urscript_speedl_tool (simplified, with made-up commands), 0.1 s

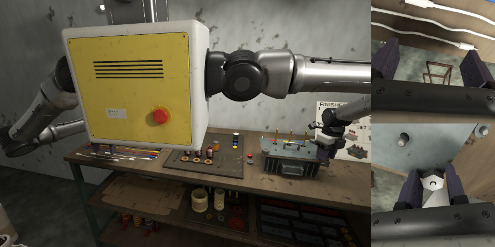R 573 448 672, 0 100 0, 95 0 32, 37. L -463 513 886, 0 100 0, 98 0 -22, 94. Base. Camera 573, -1 38 92, 100 4 0

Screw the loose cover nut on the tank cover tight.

right: speedl(in_tool([0.000, -0.002, 0.008, 0.00, 0.00, -2.14]), a=5)
right: rq_move(155)
left: speedl(in_tool([0.000, 0.000, 0.000, 0.00, 0.00, 0.00]), a=5)
left: rq_move(0)
set_base([0.000, 0.000, 0.00])
